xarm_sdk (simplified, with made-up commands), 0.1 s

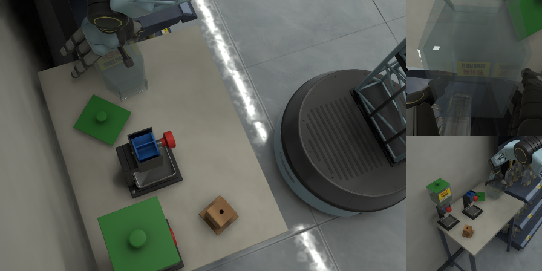R 852 -365 61, 4 -23 -97, 99 11 1, 106, tips 0 -68 176, 30 107 171, 0 61 178, -30 110 169. Camera 926 232 1075, -19 -27 -94, -92 39 8
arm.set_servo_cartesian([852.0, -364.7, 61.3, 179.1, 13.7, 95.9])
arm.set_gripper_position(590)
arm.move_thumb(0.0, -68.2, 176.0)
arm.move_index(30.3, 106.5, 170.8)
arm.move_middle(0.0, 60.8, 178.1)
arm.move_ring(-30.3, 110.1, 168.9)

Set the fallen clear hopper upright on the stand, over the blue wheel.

arm.set_servo_cartesian([849.5, -352.2, 80.9, 179.3, 13.6, 95.9])
arm.set_gripper_position(508)
arm.move_thumb(0.0, -63.0, 176.3)
arm.move_index(30.3, 102.6, 173.2)
arm.move_middle(0.0, 51.4, 178.1)
arm.move_ring(-30.3, 110.3, 168.5)
